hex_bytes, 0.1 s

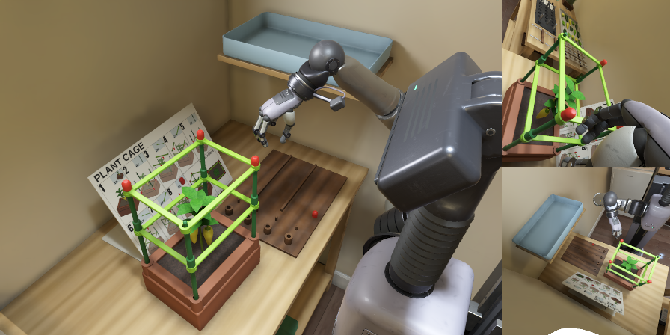R 57 492 672, -3 100 1, -97 -3 -26, 28, tips 13 19 105, 20 60 105, 5 59 106, -8 34 56. Base. Camera 1657, 1 65 76, 100 -1 0

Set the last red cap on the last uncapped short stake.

7C575B8EA8037FE82DA76800800800800800800800800800800800800800800800
